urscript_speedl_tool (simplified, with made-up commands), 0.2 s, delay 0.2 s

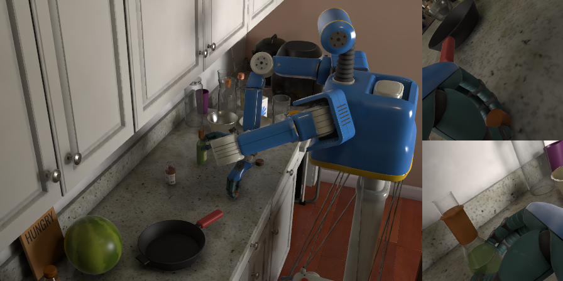R -38 1103 1973, -90 39 -19, -20 0 98, 36, tips 15 21 124, 21 72 125, 4 72 125. L 94 1175 1715, 0 100 0, 57 0 82, 18, tips 15 -31 124, 21 -64 125, 4 -63 125. Camera 1194, 0 48 88, 100 0 0

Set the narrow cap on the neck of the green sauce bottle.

right: speedl(in_tool([-0.009, -0.001, 0.003, 0.00, 0.00, 0.00]), a=5)
right: rq_move(198)
right: set_thumb([0.000, 0.000, 0.000])
right: set_index([0.000, 0.000, 0.000])
right: set_middle([0.000, 0.000, 0.000])
left: speedl(in_tool([0.075, -0.005, -0.254, -0.01, 0.00, -0.16]), a=5)
left: rq_move(247)
left: set_thumb([0.001, 0.006, 0.000])
left: set_index([0.002, -0.005, 0.003])
left: set_middle([0.000, 0.000, 0.000])
